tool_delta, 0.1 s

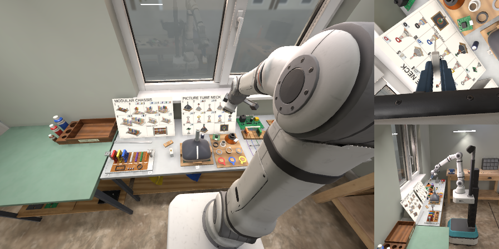R 229 430 537, 10 86 50, -51 47 -72, 11. Base. Camera 771, 0 72 69, 100 0 0

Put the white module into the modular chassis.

R453536474495493475489 B500500500
